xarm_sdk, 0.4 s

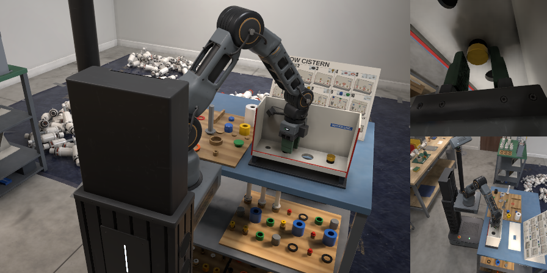R 382 -285 81, 0 0 -100, 95 -32 0, 33. Base. Camera -730 -365 701, 83 29 -48, 35 -94 3
arm.set_servo_cartesian([382.1, -284.9, 81.4, 180.0, -0.1, 71.5])
arm.set_gripper_position(299)
base.move(0.0, 0.0, 0.0)

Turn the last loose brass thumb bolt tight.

arm.set_servo_cartesian([383.9, -285.7, 81.3, 179.9, -0.2, 85.5])
arm.set_gripper_position(0)
